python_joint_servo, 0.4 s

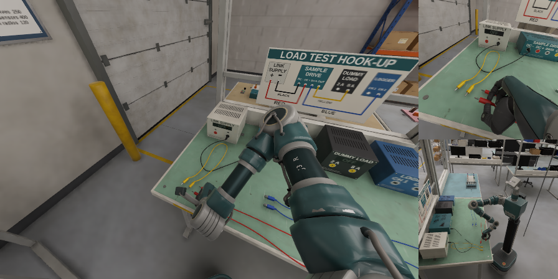R joints 92 26 -134 136 -155 94 2, 409 -58 40, 34 33 -88, 69 -72 0, 1, tips 18 35 106, 19 57 107, 7 45 63, -10 42 56, -22 41 51. Torso joints 727. Base. Head -16 42. Camera 134 -25 605, 71 -20 -67, -27 -96 0
arm.servo_j([1.600, 0.456, -2.343, 2.373, -2.713, 1.638, 0.032])
arm.gripper.move(0.001)
arm.move_thumb(0.018, 0.035, 0.106)
arm.move_index(0.019, 0.057, 0.107)
arm.move_middle(0.007, 0.045, 0.063)
arm.move_ring(-0.010, 0.042, 0.056)
arm.move_little(-0.022, 0.041, 0.051)
torso.move(0.727)
base.move(0.000, 0.000, 0.000)
head.move(-0.277, 0.734)

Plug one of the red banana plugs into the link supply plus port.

arm.servo_j([1.600, 0.459, -2.345, 2.374, -2.715, 1.636, 0.032])
arm.gripper.move(0.000)
arm.move_thumb(0.019, 0.041, 0.103)
arm.move_index(0.019, 0.051, 0.105)
arm.move_ring(-0.011, 0.042, 0.056)
arm.move_little(-0.021, 0.041, 0.051)
base.move(0.006, -0.052, 0.003)
